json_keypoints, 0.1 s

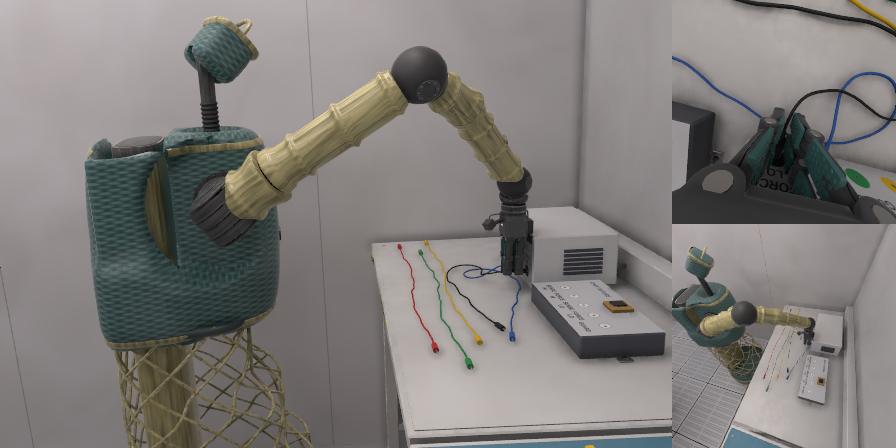R 800 -125 908, -1 0 -100, 17 99 0, 11. Base. Camera 111 -1640 1441, 14 96 -24, 99 -16 -5
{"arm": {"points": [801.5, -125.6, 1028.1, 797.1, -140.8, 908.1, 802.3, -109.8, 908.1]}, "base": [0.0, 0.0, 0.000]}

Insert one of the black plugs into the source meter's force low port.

{"arm": {"points": [809.9, -126.8, 1027.8, 807.4, -136.2, 907.8, 810.7, -116.4, 907.9]}, "base": [0.1, 0.0, 0.000]}
